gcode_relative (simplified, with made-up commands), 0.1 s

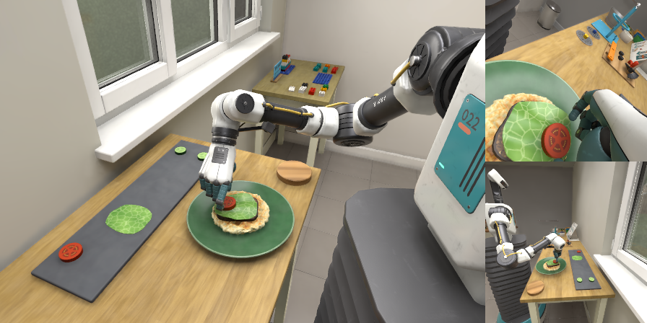R 365 -294 60, 0 0 -100, 18 98 0, 37, tips 15 11 112, 15 82 113, 6 44 74, -10 40 66, -22 39 59. Base. Camera 318 292 582, 1 -82 -57, -100 -2 2

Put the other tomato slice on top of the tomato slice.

G91 G1 X12.9 Y5.2 Z11.0 A0.0 B0.0 C-3.3 S36.2
